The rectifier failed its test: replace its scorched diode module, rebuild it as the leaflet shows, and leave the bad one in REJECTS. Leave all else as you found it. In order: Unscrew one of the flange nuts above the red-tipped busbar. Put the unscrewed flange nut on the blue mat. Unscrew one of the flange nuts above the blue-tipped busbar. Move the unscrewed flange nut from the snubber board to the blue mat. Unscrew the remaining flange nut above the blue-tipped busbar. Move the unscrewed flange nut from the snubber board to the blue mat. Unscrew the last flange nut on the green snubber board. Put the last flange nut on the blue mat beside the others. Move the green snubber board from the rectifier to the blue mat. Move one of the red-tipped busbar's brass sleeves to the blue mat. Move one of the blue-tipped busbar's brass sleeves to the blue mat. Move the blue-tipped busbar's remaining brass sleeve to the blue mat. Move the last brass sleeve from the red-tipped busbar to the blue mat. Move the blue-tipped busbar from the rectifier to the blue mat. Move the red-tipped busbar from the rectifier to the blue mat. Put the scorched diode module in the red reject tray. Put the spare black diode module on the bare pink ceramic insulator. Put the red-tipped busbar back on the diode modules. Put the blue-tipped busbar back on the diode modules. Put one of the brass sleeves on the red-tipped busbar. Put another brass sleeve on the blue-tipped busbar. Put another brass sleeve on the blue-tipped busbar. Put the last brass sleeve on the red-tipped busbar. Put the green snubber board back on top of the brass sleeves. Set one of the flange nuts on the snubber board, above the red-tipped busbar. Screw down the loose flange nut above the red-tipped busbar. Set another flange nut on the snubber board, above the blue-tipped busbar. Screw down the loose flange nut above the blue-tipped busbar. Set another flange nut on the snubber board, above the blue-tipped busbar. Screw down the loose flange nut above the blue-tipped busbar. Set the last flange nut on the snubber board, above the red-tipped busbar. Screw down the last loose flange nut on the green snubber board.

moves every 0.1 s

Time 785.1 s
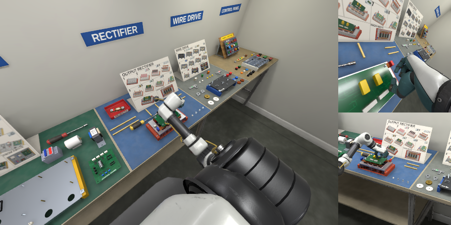C547 R514648394502600508523492597007t517531606i518563608m507543574r490541565l478539560e550624301 E460548

R557499520500490500500
R557500520501490500500
R557501520501490500500
R555505520500490501500
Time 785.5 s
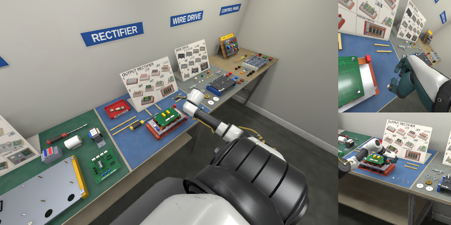C547 R538649403501600508508491599007t517531606i518563608m507543574r490541565l478539560e582604308 E460548

R545519517500492501500
R534535513500494500500
R518543506
R505540502
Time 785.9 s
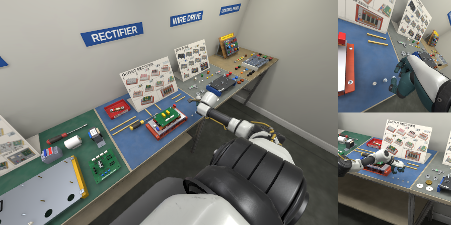C547 R553661409499600508499492600007t517531606i518563608m507543574r490541565l478539560e585600308 E460548

R498530499
R497518498
R499507498
hold
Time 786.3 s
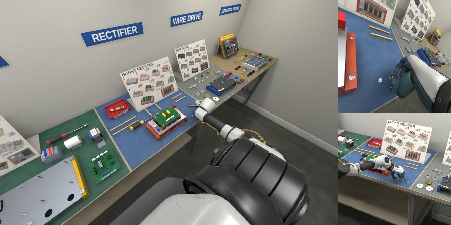C547 R553670409500600508499492600007t517531606i518563608m507543574r490541565l478539560e579607306 E460548

R500499499
hold
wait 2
R498498499
hold
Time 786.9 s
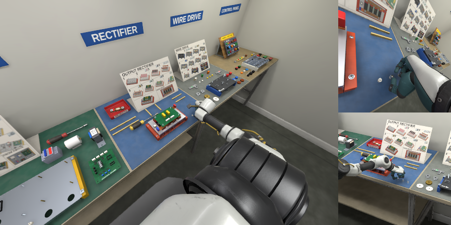C547 R553671409500600508499492600007t517531606i518563608m507543574r490541565l478539560e579608306 E460548

R498498499
hold
hold
hold
R499500499500495500500
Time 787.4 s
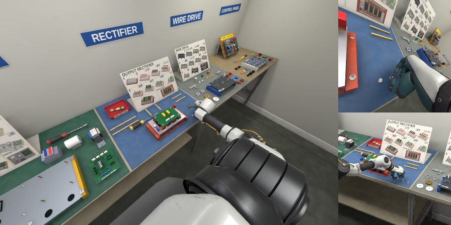C547 R552671409500600508498492600007t517531606i518563608m507543574r490541565l478539560e579608306 E460548

R499502499501491500500
R500505500501493500500
R500506499500497500500
R498504499
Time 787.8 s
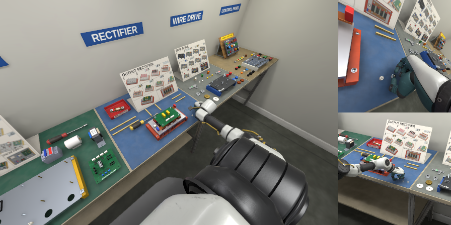C547 R552673409499600508490492599007t517531606i518563608m507543574r490541565l478539560e579608306 E460548

hold
hold
hold
Rt500505500i500494499
hold
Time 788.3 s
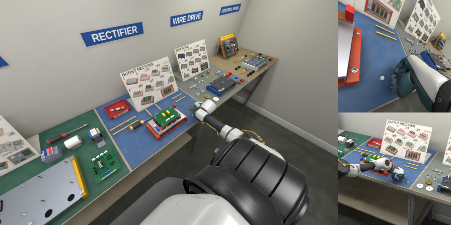C547 R552674409499600508490491599003t517533606i518560608m507543574r490541565l478539560e578608306 E460548

Ri500495500
Rt500497500i500495500
Rt500499499i500499499
Rt501502498i501497497m500500499r500500499l501500498
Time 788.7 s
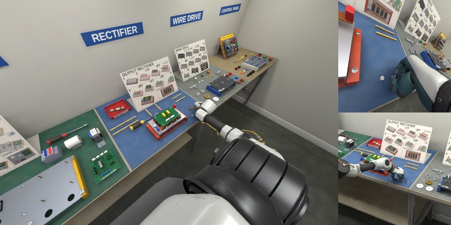C547 R552673409499600509490491599002t517533606i519557608m507543574r490541565l478539560e579608306 E460548

R500496499t501504498m500500497r500500497l501500497
R500490499t501505499i501496499
R499483499t500503499i500497499m500500497r500500497l500500497
R499476499m500500497r500500497
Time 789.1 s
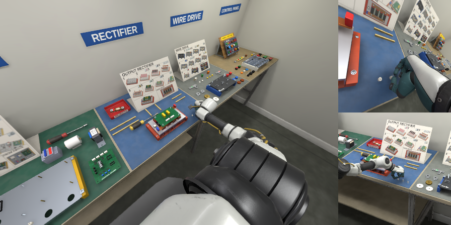C547 R552669409499600509490491599001t518534606i519557608m507543570r490541562l479539556e581606306 E460548

R494468497500498500500m500500497l500501498
R485458494500495500500
R472457488500491500500
R458466482499487500500
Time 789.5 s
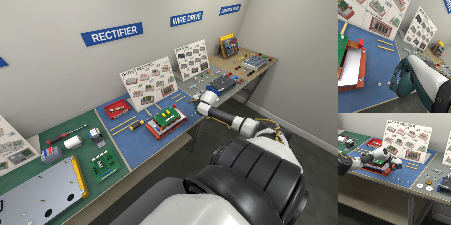C547 R544654406498600509481491598001t518534606i518557608m507543568r490541560l479540555e590594309 E460548

R448477477499483500500
R444486476500479500500
R445490474500474500500
R448491472500469500500
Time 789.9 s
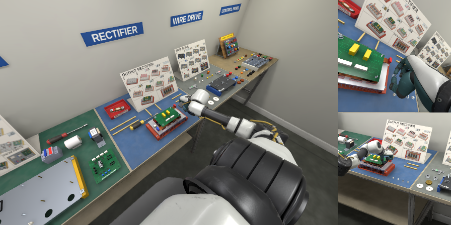C547 R522648395496600508450491586001t518534606i518557608m507543568r490541560l479540555e588596308 E460548

R455492472499465500500
R463493473499463501500
R470493475499462501500
R476494476500463501500
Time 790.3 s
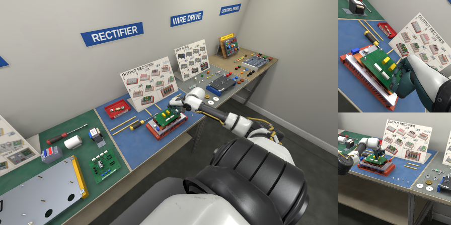C547 R508646384493600504414492550001t518534606i518557608m507543568r490541560l479540555e586597311 E460548

R478494477500462500500
R479495477499462500500
R478494477499462501500
R478494477499462501500
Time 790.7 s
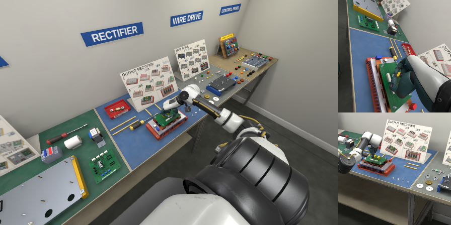C547 R499644374491600500400491497001t518534606i518557608m507543568r490541560l479540555e579600315 E460548

R479495477499462500500
R480495478499463500500
R483500482499471500500
R489510488499482500500
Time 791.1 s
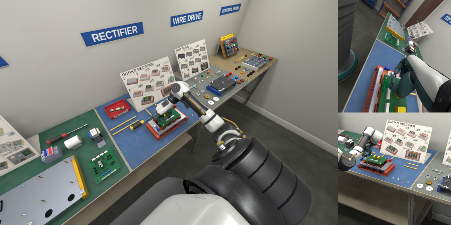C547 R492644366492600496412491453001t518534606i518557608m507543568r490541560l479540555e562609318 E460548

R495514493500491499500
R500510497500497499500
R500504499
hold
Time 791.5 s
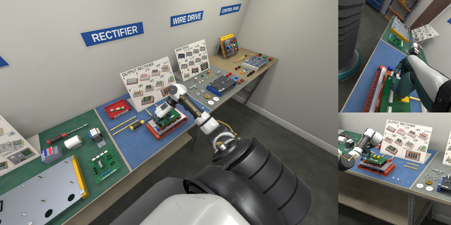C547 R491648365492600495414491449001t518534606i518557608m507543568r490541560l479540555e557612317 E460548

R500499499500500500500
R500498499
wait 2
R500503499t499502499i501496498m500501499r500501499
R500508499
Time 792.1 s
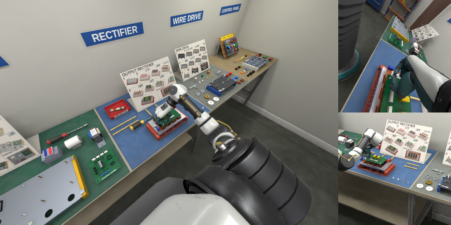C547 R491649365493600495414491449001t517534606i519557608m507544567r490541560l479540555e556612317 E460548

R500509498
R499506498
R500505499
R500504499
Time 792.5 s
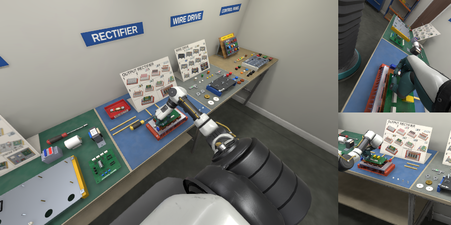C547 R491653365492600495414491449001t517534606i519557608m507544567r490541560l479540555e556613316 E460548

hold
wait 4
R500499499
hold
hold
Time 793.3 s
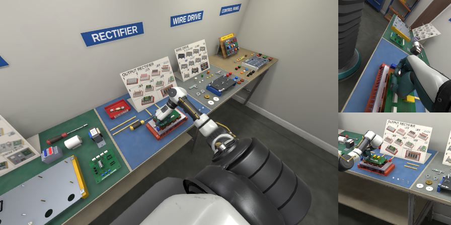C547 R491653365492600495414491449001t517534606i519557608m507544567r490541560l479540555e555614316 E460548

R501500499500522500500
R501500500500545499500
R502499499501553500500
R501499499501551501500
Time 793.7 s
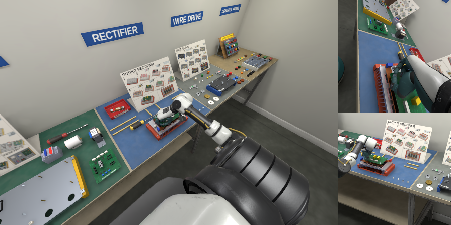C547 R492653366492600500400492505001t516535605i519558608m507544567r490541560l479540555e570613309 E460548

R501499499501548501500
R500499499501546500500
R500499499501545500500
R500499499500546500500t501501500
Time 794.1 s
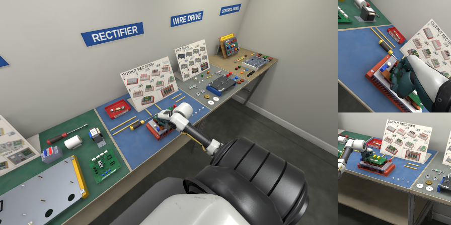C547 R492653366493600505424491565001t517535605i519557608m507544567r490541560l479540555e569621293 E460548

R500499499500546500500
R500499499500546500500i501495497
R501499499501547499500
R500499498501548499500
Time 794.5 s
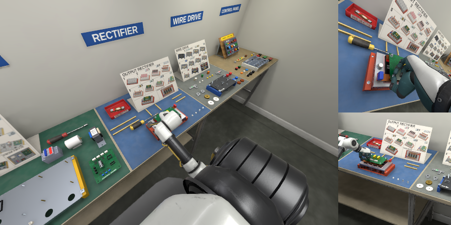C547 R493653366498600508480491598001t518535606i519557608m507544567r490541560l479540555e545633277 E460548

R500499498500534499500
R500499498500515499500
R500499499
hold
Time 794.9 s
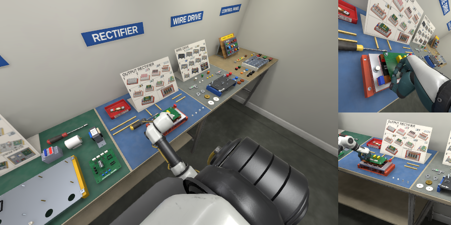C547 R493653366500600509502491600001t517535606i519557608m507544567r490541560l479540555e533634273 E460548

Ri500496497
Rt500501500i500498499
Rt500499500i500501500
Rt500497501i500503500
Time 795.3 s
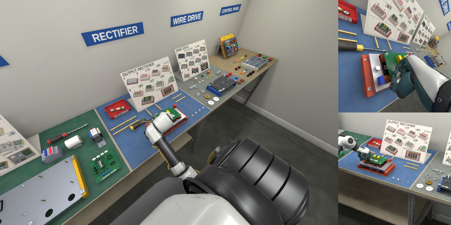C547 R493653366500600509502491600002t517534606i519558608m507544567r490541560l479540555e532634273 E460548

Rt500496500i500504500
Rt500498500
R499498499500499500500i500503500m500500503r500500502l500500502
R499497500500484500500i499502500m500499505
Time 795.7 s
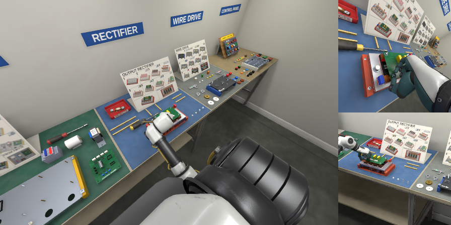C547 R493653366500600508499492600007t517531606i519562608m507544568r490541561l479540556e532634273 E460548

R499496501500465500500i499501500m500500505l500500503
R500496501500455500500m499500504r500500502
R500496500500453501500t500500501l500500502
R498497500500453501500m500500502r500500502
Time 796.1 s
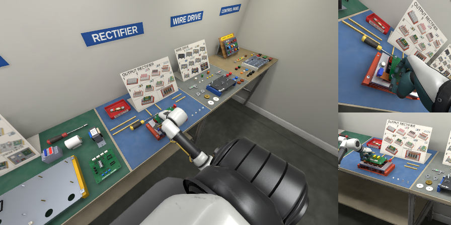C547 R493652366495600507441491580007t517531606i518563608m506544573r490541563l478540558e555630283 E460548

R497498499499454501500m500500501r500500502
R497498499499454500500
R497498499499454501500r500499502l501499501
R497498500499453501500
